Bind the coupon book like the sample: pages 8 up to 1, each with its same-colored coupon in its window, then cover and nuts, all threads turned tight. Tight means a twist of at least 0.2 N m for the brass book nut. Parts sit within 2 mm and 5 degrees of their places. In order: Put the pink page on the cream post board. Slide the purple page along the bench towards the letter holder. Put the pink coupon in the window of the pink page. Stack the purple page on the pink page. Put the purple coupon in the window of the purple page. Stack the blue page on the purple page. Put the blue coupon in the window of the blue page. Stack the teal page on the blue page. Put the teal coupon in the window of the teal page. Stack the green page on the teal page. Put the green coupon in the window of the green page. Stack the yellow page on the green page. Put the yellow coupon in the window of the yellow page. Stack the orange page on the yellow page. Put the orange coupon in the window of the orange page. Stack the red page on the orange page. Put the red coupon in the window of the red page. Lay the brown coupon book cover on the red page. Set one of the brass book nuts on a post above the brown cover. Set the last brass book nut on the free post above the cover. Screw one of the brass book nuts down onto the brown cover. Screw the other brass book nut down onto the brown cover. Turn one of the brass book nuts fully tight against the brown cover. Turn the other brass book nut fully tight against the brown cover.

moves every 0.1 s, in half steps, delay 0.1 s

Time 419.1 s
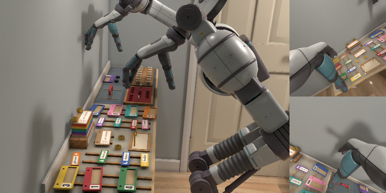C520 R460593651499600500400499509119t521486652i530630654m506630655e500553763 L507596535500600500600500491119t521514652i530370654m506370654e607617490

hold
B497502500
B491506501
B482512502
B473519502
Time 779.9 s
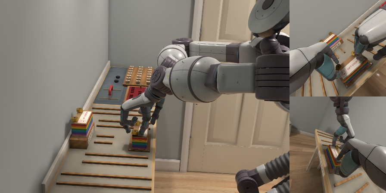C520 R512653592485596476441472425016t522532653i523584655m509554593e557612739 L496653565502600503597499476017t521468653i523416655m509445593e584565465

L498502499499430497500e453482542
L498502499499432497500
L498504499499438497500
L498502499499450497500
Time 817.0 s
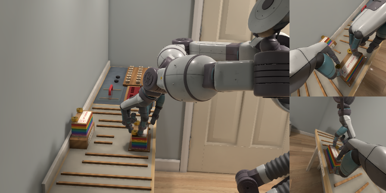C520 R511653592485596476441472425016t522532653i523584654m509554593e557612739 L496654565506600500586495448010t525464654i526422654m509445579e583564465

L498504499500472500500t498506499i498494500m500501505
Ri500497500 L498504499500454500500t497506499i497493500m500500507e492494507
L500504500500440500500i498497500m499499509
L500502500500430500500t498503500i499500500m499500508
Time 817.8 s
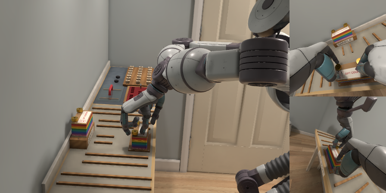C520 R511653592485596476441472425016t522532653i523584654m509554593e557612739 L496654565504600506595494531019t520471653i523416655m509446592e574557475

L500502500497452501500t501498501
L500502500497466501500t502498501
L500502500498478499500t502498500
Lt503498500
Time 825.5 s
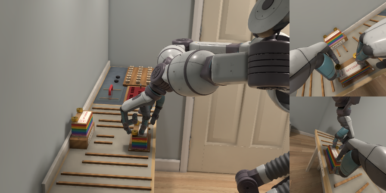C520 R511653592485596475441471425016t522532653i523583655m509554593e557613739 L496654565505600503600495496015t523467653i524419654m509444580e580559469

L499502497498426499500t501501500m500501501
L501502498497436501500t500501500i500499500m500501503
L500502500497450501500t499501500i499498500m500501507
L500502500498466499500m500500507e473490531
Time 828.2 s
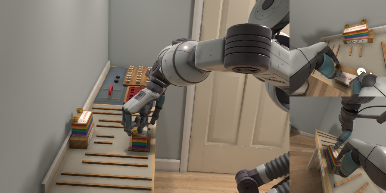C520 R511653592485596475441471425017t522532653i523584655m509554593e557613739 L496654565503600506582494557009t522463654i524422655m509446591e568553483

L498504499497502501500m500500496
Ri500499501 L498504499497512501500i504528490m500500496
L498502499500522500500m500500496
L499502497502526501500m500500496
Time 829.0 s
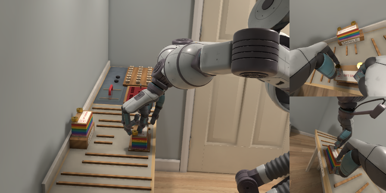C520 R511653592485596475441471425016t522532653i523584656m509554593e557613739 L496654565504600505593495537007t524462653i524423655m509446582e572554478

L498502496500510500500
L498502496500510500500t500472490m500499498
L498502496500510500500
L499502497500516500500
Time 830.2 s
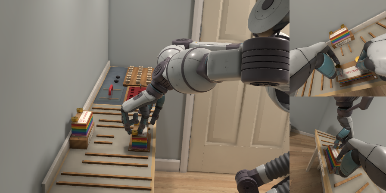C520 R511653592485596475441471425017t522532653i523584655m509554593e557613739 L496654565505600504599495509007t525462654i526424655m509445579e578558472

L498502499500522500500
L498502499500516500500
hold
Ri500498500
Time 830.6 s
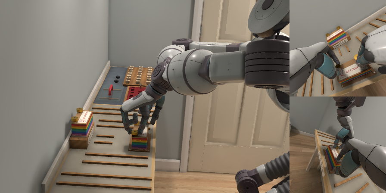C520 R511653592485596475441471425016t522532653i523584655m509554593e557613739 L496654565505600503600495499007t525462654i526424655m509445579e579559470

Lt497472489
hold
L498502499500504500500
L498502499500514500500
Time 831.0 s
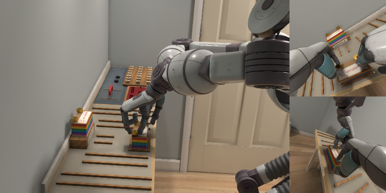C520 R511653592485596475441471425016t522532653i523584655m509554593e557613739 L496654565505600503600495498007t524462653i526424655m509445579e579559470

L498502499500524500500
L498502499500528500500
L498502499500530500500
L498502499500530500500
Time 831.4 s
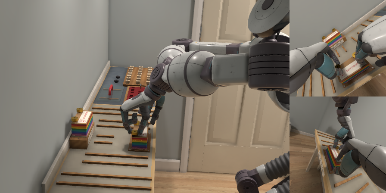C520 R511653592485596475441471425016t522532653i523584655m509554593e557613739 L496654565505600502598495482007t524462653i526424655m509445579e581560469

L498502499501528498500
L498502496501520498500
L495502493500512500500
L493502492500510500500t500474491
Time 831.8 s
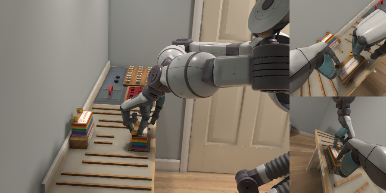C520 R512653592485596475441471425017t522532653i522585655m509554593e557613739 L496654566506600502594495465004t523460652i527427654m509445579e582561467

L493502492500510500500
Ri500497499 L495502493500510500500
L495502493499512502500
L494502494500518500500
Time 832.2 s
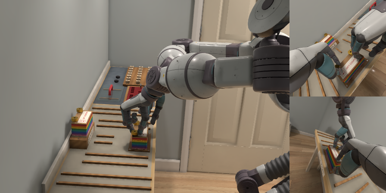C520 R511653592485596475441471425017t522532653i523584655m509554593e557613739 L496654566506600501590495457004t524460653i527426654m509445579e583562466

L494502494498522499500
hold
Ri500497500 L497502494500506500500
L497502494
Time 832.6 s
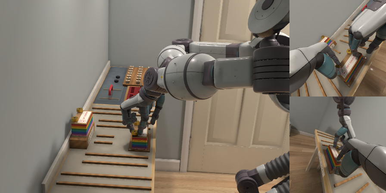C520 R511653592485596475441471425017t522532653i523584655m509554593e557613739 L496654566506600500586495449005t526460653i526426654m509445579e583562466

hold
L498502499500500500500
hold
Ri500497499
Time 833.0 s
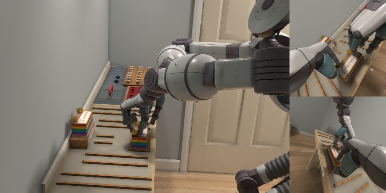C520 R511653592485596475441471425016t522532653i523584655m509554593e557613739 L496654566505600501586496449004t526460653i526426654m509445579e584562466

hold
L498502499500500500500
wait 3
L498502496498502499500t497477492i502522491
Ri500497500 L496502495498504499500t498489497i500510497
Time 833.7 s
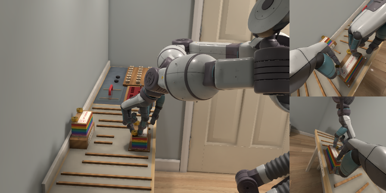C520 R511653592485596475441471425016t522532653i523584655m509554593e557613739 L496654566505600501586496450004t526460653i526426654m509445579e583562466

L494502494t500501500i501500500
Li501499500
hold
L498502496498498499500
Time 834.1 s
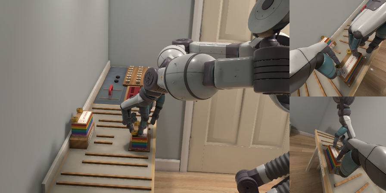C520 R511653592485596475441471425016t522532653i523584655m509554593e557613739 L496654566505600500585495448007t527462653i526425655m509445579e583562466

L498502496500486500500t498500500i499500500
L498502496500472500500t498504500i499496500
L498502496500454500500t496506500i498493500m500501506
L499502497500440500500t494507500i497492500m500502509
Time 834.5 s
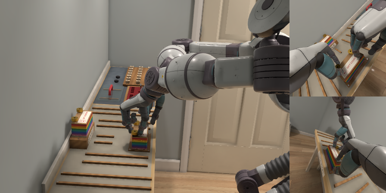C520 R511653592485596475441471425016t522532653i523583655m509554593e557613739 L496654565506600501592495462011t526464653i526421655m509445579e583560467

L501502498500432500500t494506500i497495500m500501511e473486526
Ri500498499 L500502500497426501500t495504500i498499500m500500508
L500502500497424501500
L502502501499428502500m499499503
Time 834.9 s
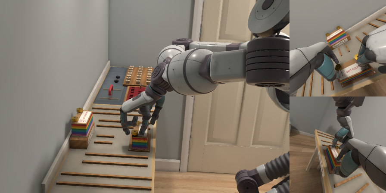C520 R511653592485596475441471425016t522532653i523583655m509554593e557613739 L496654564506600504600494506019t519470653i523415655m509446590e578557472

L502502501499440502500t501500500e459480546
L502502501498452499500
L500502500498468499500t502499500
L500502500498480499500t503498500
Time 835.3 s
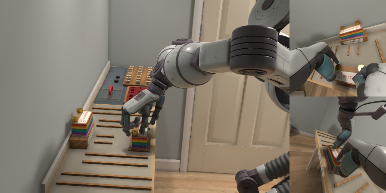C520 R511653592485596475441471425016t522532653i523584654m509554593e557613739 L496654565503600506585494552020t519470653i523416655m508445593e569552482

L500500500498490499500
Ri500498500 Lt503497500
hold
Lt500499500
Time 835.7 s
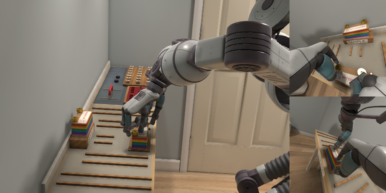C520 R511653592485596475441471425016t522532653i523584654m509554593e557613739 L496654565502600506582494557018t521469653i523416655m508445593e568551484

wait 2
L500502500
L500504500t500499500i500502500
Lt500496500i501505500
hold
Lt500496500i501505500
Lt500495500i500505500
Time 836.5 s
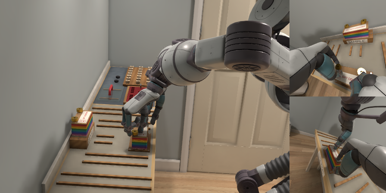C520 R511653592485596475441471425016t522532653i523584655m509554593e557613739 L496654565503600506582494557013t521466653i524420655m508445593e568551484

Li499500500
Lt500495500
L498504499t500494500
Lt500494500
Ri500497500 L498504499497500501500t500493500
Lt501493498i501506499
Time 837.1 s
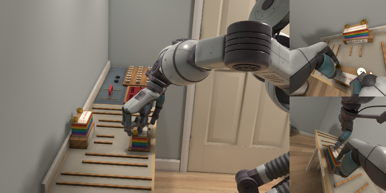C520 R511653592485596475441471425016t522532653i523584655m509554593e557613739 L496654565503600506582495557010t521463654i523420655m508445593e568551484

L497506498t501483494i502516495m501501497
Lt502473490i504525491m501501496
L498506499500502500500t503470489i505527490
L498504499500514500500m500500496
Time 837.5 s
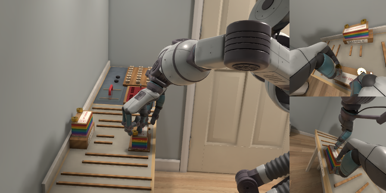C520 R511653592485596475441471425016t522532653i523584655m509554593e557613739 L496654565503600506582495557006t521461653i524423654m509446589e568551484

L498502499500524500500m500500496
L497502501500528500500m500500496
R498502499500500500500 L498502499500498500500m500500496
hold
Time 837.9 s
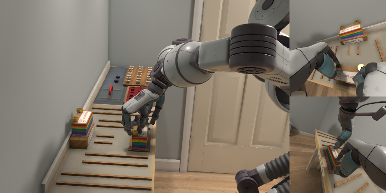C520 R511653592485596475441471425016t522532653i523583655m509554593e557613739 L496654564504600505589494545006t525461654i524423654m509446585e571552481

R499502502 Lt499471489m500500496
Ri500499499 L500502500500502500500
Ri500500499 Lm500500497
L497502501m500499498
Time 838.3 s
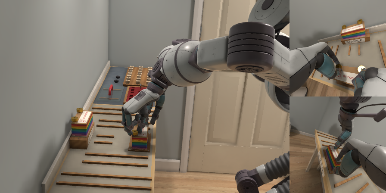C520 R511653592484595475441470425016t522532653i523582655m509554593e557613739 L496654565503600505586495550006t523461653i525423655m509446581e570552482

L497502501500502500500t501469488i504528489m500499498
L499502502500512500500t501467487i504529488m500498498
Ri500500501 L499502502502522501500i504530488m500499499
L497502501502518501500
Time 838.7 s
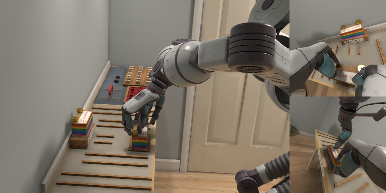C520 R511653592485596475441471425016t522532653i523583654m509554593e557613739 L496654565503600505589495546007t524461653i523423654m509444579e570552481

hold
Ri499501500
hold
L499502502
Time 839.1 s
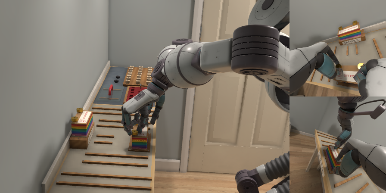C520 R511653592484595475441470425016t522532653i523584655m509554593e557613739 L496654565503600505591495541007t525460653i523422655m509444578e572553479

Ri500501500
L498500499500500500500
hold
Lt498468487
hold
L500500500500500500500
hold
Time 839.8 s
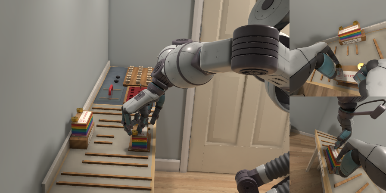C520 R511653592485595475441470425016t522532653i523584655m509554593e557613739 L496654565503600505591495542007t524460653i523422655m509444578e572552479

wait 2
L497502501t498472490i505527490
Ri499500500 L497502501498504499500t499488497i502512497
L499502502t501500500i500499500
Lt500501500
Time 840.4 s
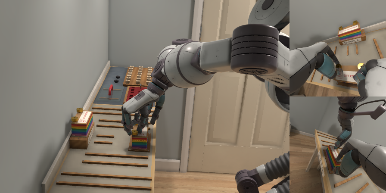C520 R511653592485595475441471425016t522532653i523584655m509554593e557613739 L496654565503600505591495541008t525461654i524422655m509444578e572552480

Li500499500
L498498499i500501500
L500484500t500500499i500500499
R498498499i499501499 L502468501t500503499i499496499
R500482500 L508466498499506502500t498506499i499494499m500501506
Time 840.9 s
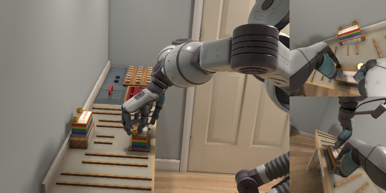C520 R511653592485596475441471425016t522532653i523584655m509554593e557613739 L496651565503600505591495541010t525463653i523421654m509444578e573551480

R498466499 L516476493498516503500t497505500i499495500m500502509
R491460495505506496500i500500501 L519488490499530506500i500499501m500501510
R484466491509514492500 L519496490499542509500m499500507
R473478487515522486500 L517502491498548511500m500500503
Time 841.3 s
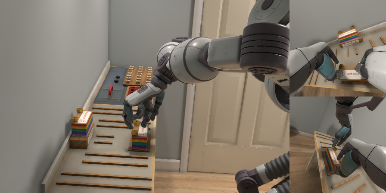C520 R510647592486596477438473426017t522532653i523585655m509554593e554608736 L499647564501600503597499525018t522468653i523415655m509446588e581553472

R463492483521532480500e455452434 L516502493500550512500m500500503
R459498483522536478500e452450423 L514502492502550513500m500500503
R462500482520534477500e458456425 L514500492503550511500
R467502485517528480500 L514500492505552512500
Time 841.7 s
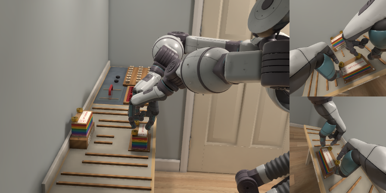C520 R504645589495599491422491438017t522532653i523584655m509554593e547600725 L502647562494600503600506493017t522468653i523416655m509446591e590559463

R471502490511520485500 L515500495506552510500
R480520495507512492500 L516502493507552508500e555548460
R489530498 L514502492507550508500e548540470
R496530500 L511504493507546508500e536518482
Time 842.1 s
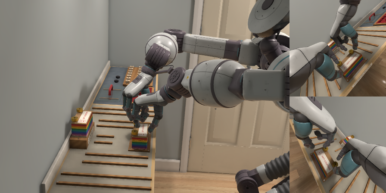C520 R498648587507600500413506451017t522532653i523584655m509554593e542598714 L505647561488599510586516452017t522468653i523416655m509446592e604570453

R500520500 L510502494508540507500e529508487
R500512500 L508502493509536505500e521520487
R500508500 L508506493509536505500e516544484
L507510492507536504500e509558484
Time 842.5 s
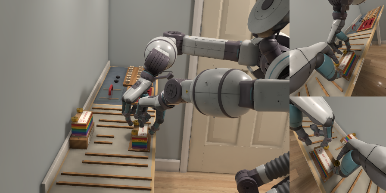C520 R498652587507600500413506451017t522532653i523584655m509554593e542599714 L507647560486598517570522432017t522468653i523416655m509446592e608573451

Rt499499500 L506518494508532502500
L501532498506522501500
L500540500502510501500
L502534501500504500500
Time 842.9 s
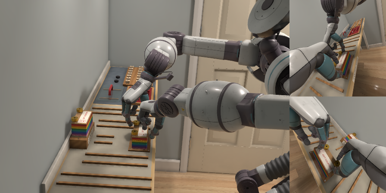C520 R498652587507600500413506451017t521532653i523584655m509554593e542599714 L508652558488596525553527420017t522468653i523416655m509446592e609582449

Rt500500501 L500520500
L500508500
Rt500499501 L500508500
hold
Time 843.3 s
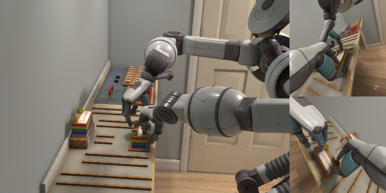C520 R498652587507600500413506451017t521532653i523584655m509554593e542599714 L509656559488596525551528419017t522468653i523416655m509446592e608583449

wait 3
R498502499t500502500i500496500
Rt500506500i501493500
hold
Rt500507500i501493500 Li499500499
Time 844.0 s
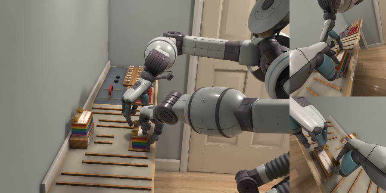C520 R498652587507600500413506451013t521534654i523580655m509554593e542599714 L508656559488596526551528419017t522468653i523416655m509446592e608584449

Rt500507499i500498499
Rt500503499i500497499 Li499500500
Rt501512496i502488496m500500498
Rt502522493i504478493m500499496
Rt503530490i505471489
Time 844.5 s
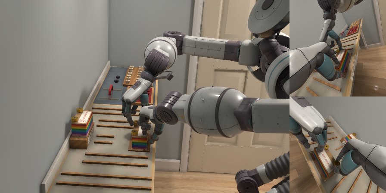C520 R498652587507600500413506451009t521537654i523578655m509554593e542599714 L509656559488596526551528419017t522468653i523416655m509446593e608584449

Rm500500496
Rm500500496
R498502499500502500500t503529490m500500496
R497502501500510500500m500500496
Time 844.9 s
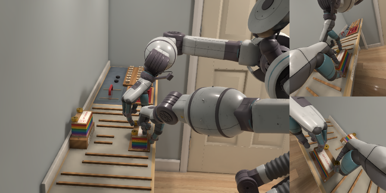C520 R498652587507600500413506451007t521538653i524576655m509554587e542599714 L509656559488596526551528419017t522468653i523416655m509446593e608584449

R499502502500520500500
R499502502499528502500m500500496
R499502502502528501500
R499502502502528501500t506529490m500500496e492490482
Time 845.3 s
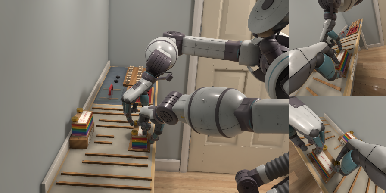C520 R498652587506600498406505466006t518538653i524576655m509554582e540599712 L509656559488596526551528419017t522468653i523416655m509446593e608584449

R499502502502528501500 L498508499
R499502502500528500500
R499502502500528500500t508528490m500502499 Li500501500
R499502502502528501500
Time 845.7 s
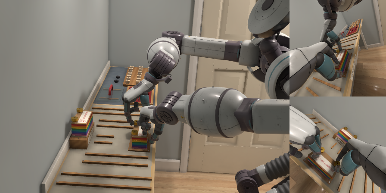C520 R498652587506600497402506483006t518538653i524576655m509554579e539598709 L509656559488596526551528419018t522468653i523415655m509446593e608584449

R499500502502528501500e492490477
R499500502502528501500 Li500501500
R498500499502526501500
R498500499500516500500
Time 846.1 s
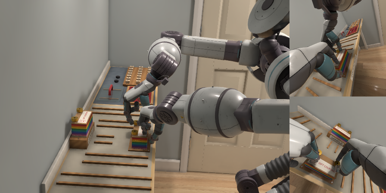C520 R498652587505600496400505505007t519538653i524576655m509556579e538597704 L509656559488596526551528419017t522468653i523416655m509446593e608584449

Li500502500
Rt509529490 Li499502500
hold
hold
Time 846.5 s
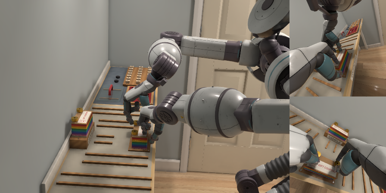C520 R498652587505600495401505511007t519538653i524576655m509556579e537598702 L508656559488596526551528419017t522468653i523416655m509446593e608584449

R500502500500512500500
R500502500501524498500
R498500499503528499500
R500500500502528501500e493494473
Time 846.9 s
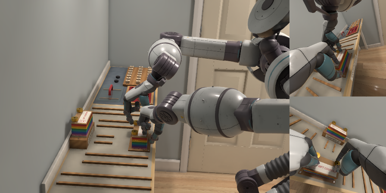C520 R498652587505600495403506522007t520538653i524576655m509556579e536598699 L509656559488596526551528419017t522468653i523416655m509446593e608584449

R500500500502528501500
R500500500500528500500
R498500499500528500500e494480474
R498500499500528500500e496456472
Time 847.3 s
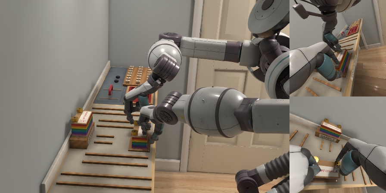C520 R498652588503600494408505540007t520538653i524576655m509556579e535598695 L509656559488596526551528419017t522468653i523416655m509446593e608584449

R498500499503528499500e497450470 Li500502499
R500500500503526499500e498454468
R498500499500516500500
hold
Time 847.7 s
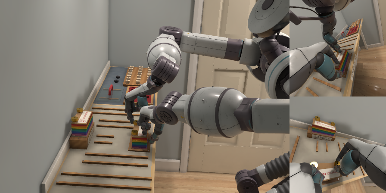C520 R498652587502600494418505558007t520538653i524576655m509556579e534589689 L508656559488596526551528419017t522468653i523416655m509446593e608584449

hold
hold
hold
Rt505518495i502484495
